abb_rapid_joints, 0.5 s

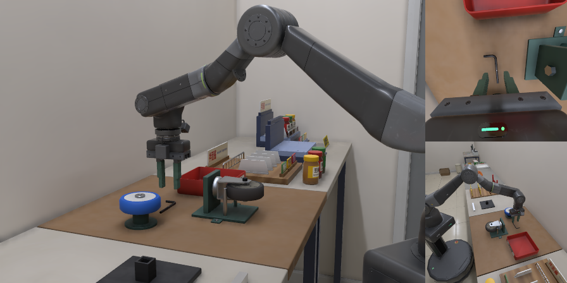R joints -30 67 41 0 72 -102, 704 295 67, -1 0 -100, -74 -67 1, 34. Torso joints 505. Base. Camera -367 689 375, 88 -43 -17, -44 -90 -1
MoveAbsJ [-29.9,67.0,40.7,0.1,72.5,-102.2], vmax, fine, tool0;
g_MoveTo 34.0;
Set_torso [505.3];
Set_base [0.0,0.0,0.0];

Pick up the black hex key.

MoveAbsJ [-31.5,69.1,43.5,0.1,67.5,-100.5], vmax, fine, tool0;
Set_base [0.0,0.1,0.0];
